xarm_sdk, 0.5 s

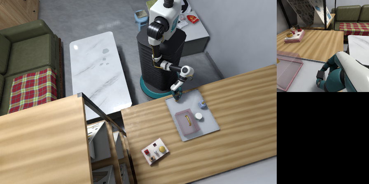R 376 -387 68, 49 -41 -77, -64 -77 0, 7, tips 15 30 124, 16 60 125, 6 44 66, -10 41 59, -21 40 54. Base. Camera 473 -872 1141, -33 29 -90, 80 58 -10
arm.set_servo_cartesian([375.7, -387.0, 68.3, -179.8, -40.0, -40.0])
arm.set_gripper_position(61)
arm.move_thumb(15.2, 30.1, 124.1)
arm.move_index(16.1, 60.1, 125.4)
arm.move_middle(6.3, 43.9, 66.4)
arm.move_ring(-10.0, 40.5, 58.8)
arm.move_little(-21.5, 39.9, 53.5)
base.move(0.0, 0.0, 0.0)

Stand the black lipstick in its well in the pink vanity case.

arm.set_servo_cartesian([383.6, -422.0, 140.3, -179.8, -40.0, -39.0])
arm.set_gripper_position(0)
arm.move_thumb(16.1, 42.1, 121.3)
arm.move_index(17.7, 48.8, 121.7)
arm.move_middle(6.3, 43.9, 62.8)
arm.move_ring(-10.1, 41.0, 56.8)
arm.move_little(-21.6, 41.1, 51.1)
